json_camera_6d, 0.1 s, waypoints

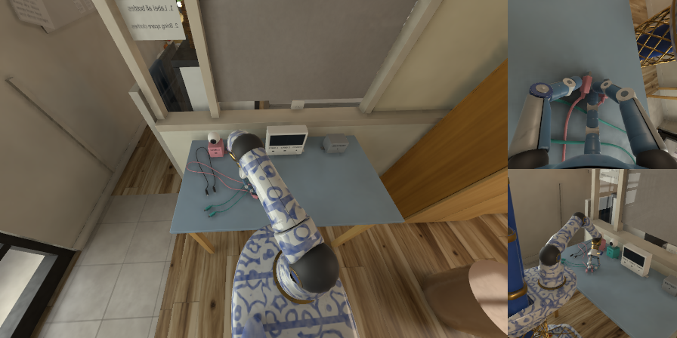R 15 109 873, 44 87 24, -62 48 -62, 13, tips 0 -27 147, 7 5 147, -7 5 147. Base. Camera 786, 0 -60 -80
{"arm": {"position": [0.015, 0.109, 0.873], "rotation": [0.655, -0.126, -0.745, -0.617, 0.481, -0.623], "gripper": 0.013, "thumb": [0.000, -0.027, 0.147], "index": [0.007, 0.005, 0.147], "middle": [-0.007, 0.005, 0.147]}, "base": [0.000, 0.000, 0.000]}

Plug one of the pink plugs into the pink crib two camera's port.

{"arm": {"position": [0.015, 0.111, 0.874], "rotation": [0.655, -0.127, -0.745, -0.616, 0.481, -0.623], "gripper": 0.012, "thumb": [0.000, -0.026, 0.147], "index": [0.007, 0.004, 0.147], "middle": [-0.007, 0.004, 0.147]}, "base": [0.000, 0.000, 0.000]}
